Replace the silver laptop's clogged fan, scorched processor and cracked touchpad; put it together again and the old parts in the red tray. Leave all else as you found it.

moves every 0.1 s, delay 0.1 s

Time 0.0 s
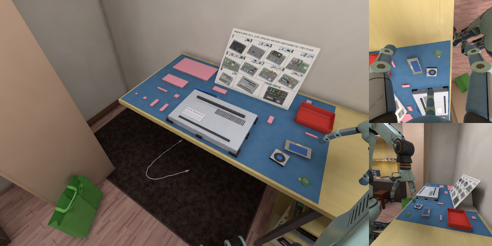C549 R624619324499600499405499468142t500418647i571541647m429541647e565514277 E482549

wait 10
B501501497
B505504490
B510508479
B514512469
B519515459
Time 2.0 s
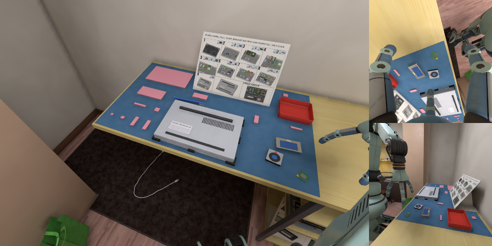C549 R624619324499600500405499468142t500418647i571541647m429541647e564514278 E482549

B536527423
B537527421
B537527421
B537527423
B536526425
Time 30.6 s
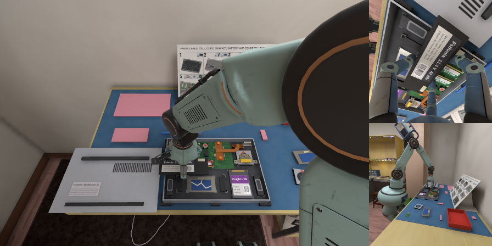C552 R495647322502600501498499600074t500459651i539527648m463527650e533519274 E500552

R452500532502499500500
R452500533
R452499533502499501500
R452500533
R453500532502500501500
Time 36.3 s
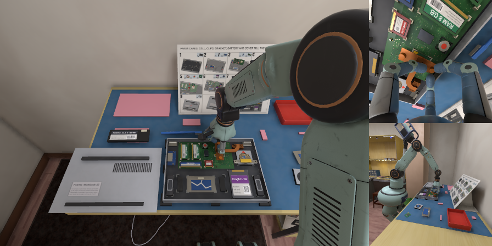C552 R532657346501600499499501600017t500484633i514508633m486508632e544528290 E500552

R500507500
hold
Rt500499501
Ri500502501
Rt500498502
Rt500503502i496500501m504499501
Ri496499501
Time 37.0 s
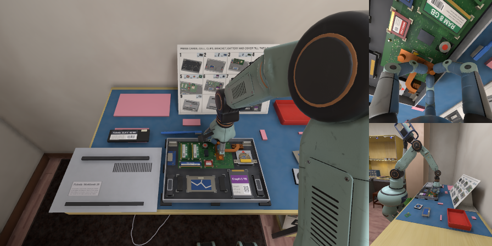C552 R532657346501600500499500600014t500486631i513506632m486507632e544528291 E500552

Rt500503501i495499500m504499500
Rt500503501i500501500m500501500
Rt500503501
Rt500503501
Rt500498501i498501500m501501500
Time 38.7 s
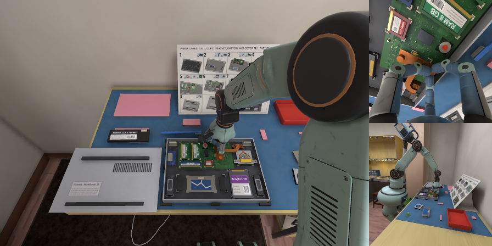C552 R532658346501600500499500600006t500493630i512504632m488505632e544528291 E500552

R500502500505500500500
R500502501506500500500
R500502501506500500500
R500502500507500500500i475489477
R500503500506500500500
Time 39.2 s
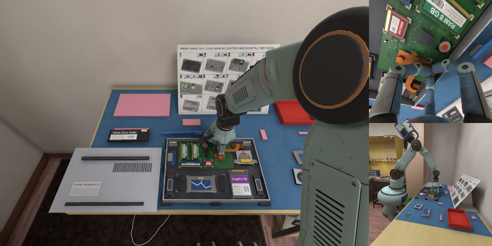C552 R532658346501600508499492600006t500494630i512504632m488506632e544526289 E500552

R500503501504500500500
hold
hold
R500504501496500500500t500513490i474490476
R500504501492500500500
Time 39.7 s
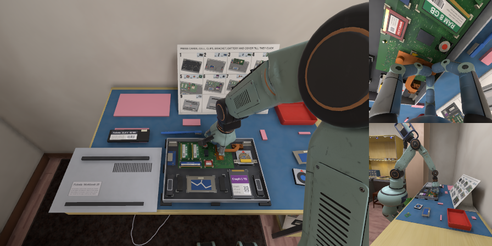C552 R532657346501599512499488599006t500494630i513504633m488506632e544526288 E500552

R500504501494500500500
hold
hold
Rt500510493i479491483m519490484
Rt500503497i492497495m507496495
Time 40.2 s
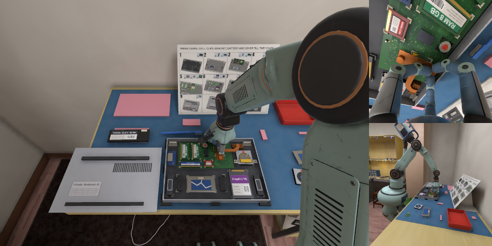C552 R532658346501600506499494600006t500494630i513504632m488506632e544527289 E500552

Rt500499500i501500500m499500500
Rt500497500i503502500m497502500
Rt500495500i505503500m495503500
Rt500488503i505505501m494504501
Rt500486504i504505500m494505501
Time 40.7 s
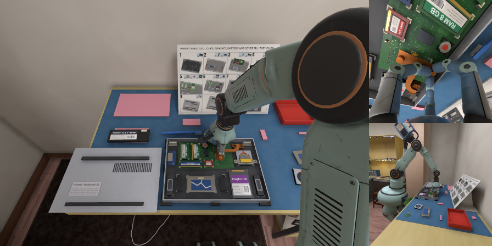C552 R532658346501600505499495600009t500493628i515505632m487506631e544527289 E500552

Rt500486505i503506501m495505502
Rt500488505i502506501m496505501
Rt500490506
Rt500491507i501505502m498504502
R500502501499500500500i500505502m499503502
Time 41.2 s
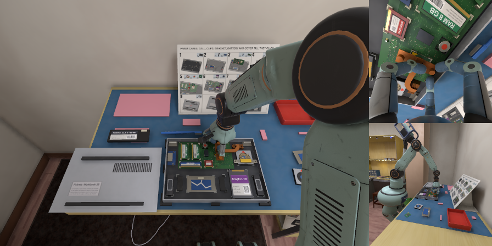C552 R532657346501600506499494600025t500482630i518509632m480511632e544527289 E500552

R500500501t500492507m500502501
R500497500498500500500m501501501
R500493500497500500500t500495505i500502501m502500500
R500491501496500500500t500497503i498498499m504497499
R500491502497500500500t500503499i498496499m504497499
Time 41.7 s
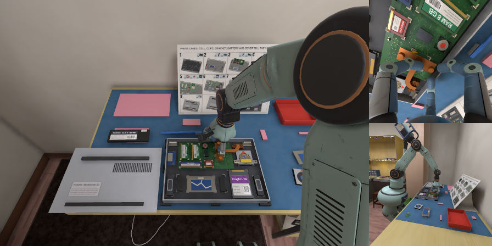C552 R532655346501600502499498600031t500475636i518513634m481513634e544527289 E500552

R500495501t500507496i498496499
R500497501m501498500
hold
hold
R500507500
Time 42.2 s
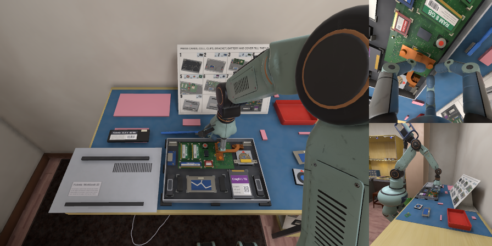C552 R532652346501600500499500600021t500481633i516509633m484509633e544526288 E500552

R501512500
R501512500
R500508500
R500504500
R500503500
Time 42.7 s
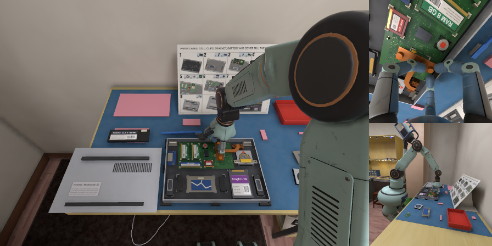C552 R532657347501600500499500600020t500481633i515509632m484508633e544528291 E500552

R500503500499500500500m500501500
hold
Ri501501501
Rt500505499i497498501m504498500
Rt500505500
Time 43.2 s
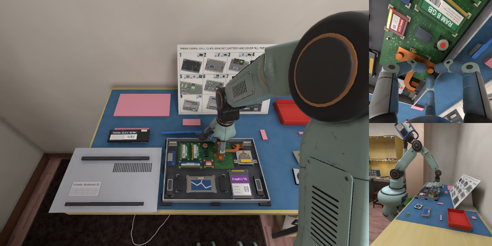C552 R532657347500600500499501600019t500483633i515508632m485508632e544528291 E500552

Rt500505500i496498501
Rt500504500i495498500m504498500
Rt500504500m504498500
Rt500499500i495498500m504498500
Rt500500499i499500499m501500499
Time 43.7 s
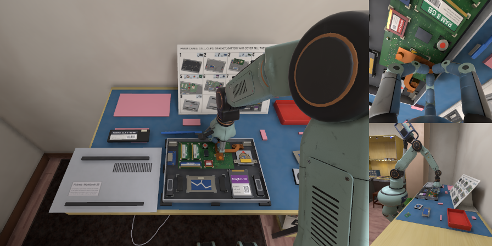C552 R532657347500600500499500600008t500488633i511506633m490505633e544528291 E500552

Rt500504497i495498496m504498496
Rm504498497
Ri496499498
hold
hold
R500500500t500503499
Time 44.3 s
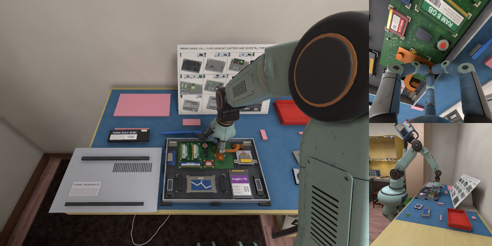C552 R532657347500600499499501600007t500489632i511505632m490505632e544528291 E500552

R500497500
R500494501
R500493500
Rt500503498i495497497m505497497
R500499500m505497496
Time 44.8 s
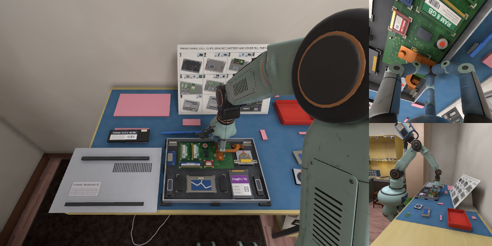C552 R532654346501600499499501600006t500490632i510506632m490505632e544527290 E500552

Rt500504497i494496496m506497496
Ri493496495m507496495
R500499499t500505496
R503496491t500506496i492495494m508496494
R506493481
R511494467t500507495i490494493m509495493
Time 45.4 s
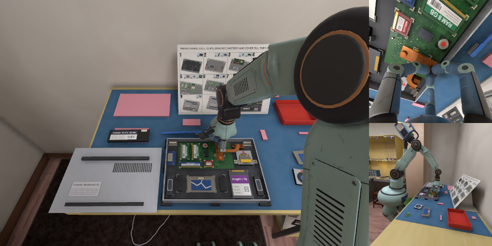C552 R533653344501600499499501600006t500490632i511506632m490505632e545525286 E500552

R514497455
R516498450
R515500452
R511506466
R506512482
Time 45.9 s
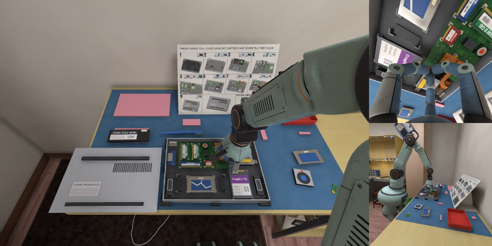C552 R541652321500600500499500600006t500490632i510506632m490505632e549517274 E500552

R503513493
R501510498
R500505500
hold
hold
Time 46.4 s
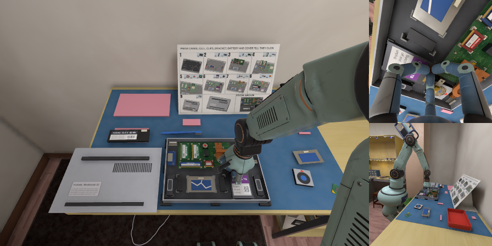C552 R542657317500600499499501600006t500490632i510506632m490505632e549518276 E500552

Rt500505497i493495495m507496495
Rt500502498i497498498m503499498
Rt500499500i501501500m499501500
Rt500497500i503502500m497502500
Rt500494500i505503500m495503500
Rt500494500m495503500
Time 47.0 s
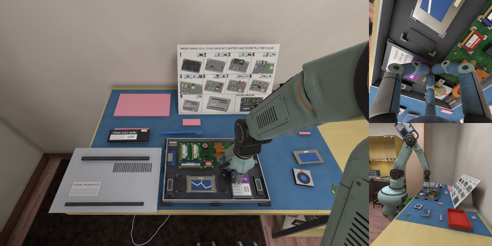C552 R542657317500600499499501600008t500489632i511506632m490506632e549518276 E500552

hold
hold
Rm499501501
hold
R500499500
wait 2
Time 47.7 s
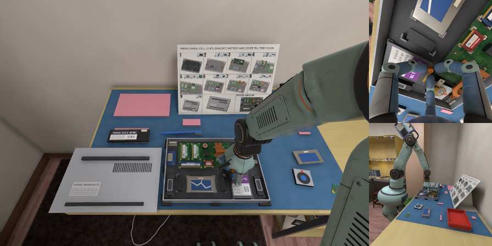C552 R542657317500600499499501600020t500483632i515508632m484509633e549518276 E500552

hold
R498491503
R494484508
R486489518
R479497528
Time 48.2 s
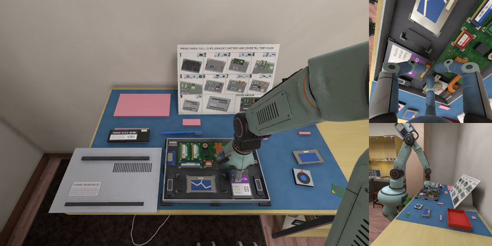C552 R540652320501600499499501600020t500483632i515508632m484509633e549517274 E500552

R480500528
R485500521501501501500
R492500511501501501500
hold
hold
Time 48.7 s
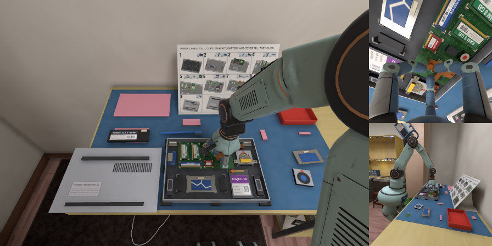C552 R532652331500600499499501600020t500483632i515509632m484509633e545520280 E500552

hold
R501508500500499500500
R501515499
R501515499
R500510500
R500506500
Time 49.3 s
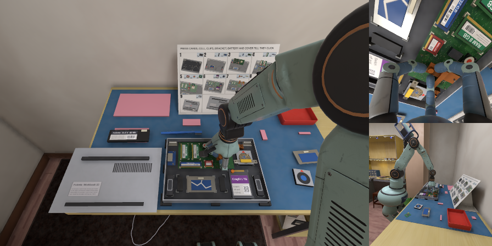C552 R533658330500600499499501600020t500483632i515508632m484509633e545523283 E500552

Ri500501501
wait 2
R500503500t500505500i497499501m503498501
R500504500
R500505499500500499500i497499501m503498501
Ri497499501m503499501
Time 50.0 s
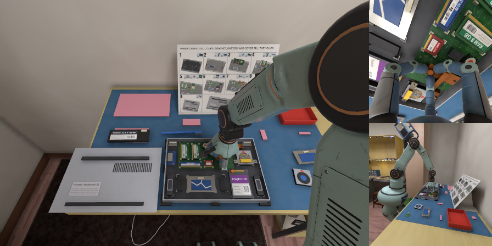C552 R533658331500600500499500600013t500486632i513507631m487507631e544523284 E500552

R500504499t500499500i497499502m503499502
Ri502501502
Rt500503498i498499499m503499499
Rt500511493i489494491m511494491
Rt500517488i481489483m518490483
